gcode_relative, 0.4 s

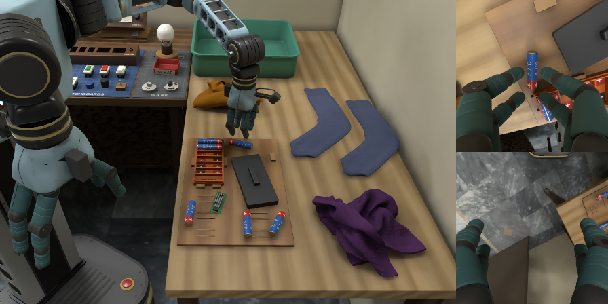R 446 -163 295, 0 0 -100, 0 100 0, 112, tips 19 -66 131, 19 66 131, -19 66 131, -19 -66 131. L 413 383 70, 1 0 -100, 18 -98 0, 18, tips 19 17 131, 19 -17 131, -19 -17 131, -19 17 131. Base. Camera 775 -356 691, -36 67 -65, 87 50 3

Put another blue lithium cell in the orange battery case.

T2 G91 G1 X-0.1 Y1.0 Z-13.0 A0.0 B0.0 C0.0 S18.4
